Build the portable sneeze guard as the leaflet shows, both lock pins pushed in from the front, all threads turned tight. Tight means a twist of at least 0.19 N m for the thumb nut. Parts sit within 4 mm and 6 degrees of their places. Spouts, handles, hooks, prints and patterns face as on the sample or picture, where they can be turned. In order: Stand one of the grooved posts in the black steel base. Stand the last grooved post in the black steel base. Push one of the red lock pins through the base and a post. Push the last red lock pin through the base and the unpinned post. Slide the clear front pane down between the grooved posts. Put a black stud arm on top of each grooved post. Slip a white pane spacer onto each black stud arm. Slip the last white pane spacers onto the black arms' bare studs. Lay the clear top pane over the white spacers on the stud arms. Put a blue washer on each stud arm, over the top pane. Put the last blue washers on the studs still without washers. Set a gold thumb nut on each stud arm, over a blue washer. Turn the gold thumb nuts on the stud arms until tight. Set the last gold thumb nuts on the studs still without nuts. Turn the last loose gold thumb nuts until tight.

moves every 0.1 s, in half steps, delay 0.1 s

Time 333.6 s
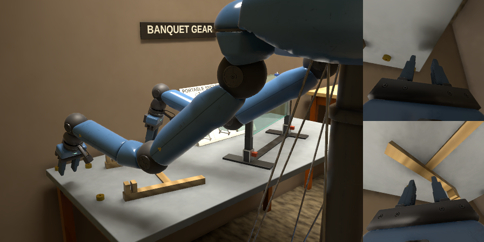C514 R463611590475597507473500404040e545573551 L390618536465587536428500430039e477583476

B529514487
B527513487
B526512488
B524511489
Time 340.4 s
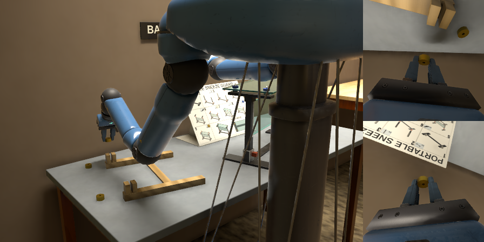C514 R503546677491597524461519410026e540533604 L418605595478587544410499457027e470589508

R580468543499502514500 L549484519500506500500
R582470539499502514500 L550486521500506500500
R583474536500500516500 L549486519500506500500
R581474533500500516500 L546486519500506500500
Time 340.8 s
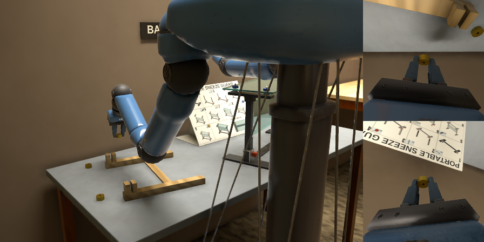C514 R519540686482596524458515410026e553530611 L428603599480587545408499460027e474589510

R564480524501502513500 L537488515502506499500
R542486515502502508500 L524492509
R518492506
R503496501500500500500
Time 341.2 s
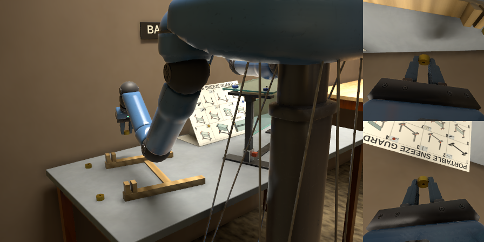C514 R533536691473593525456511411026e564529614 L436600602482587546407500464027e477589512

hold
R500500500 L500498500
hold
hold
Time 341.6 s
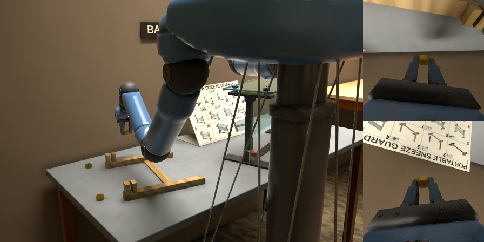C514 R533536692473593525456511411026e565528614 L436600602482587546407500464027e477589512

L502498499
hold
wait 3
B497498502
B492493505
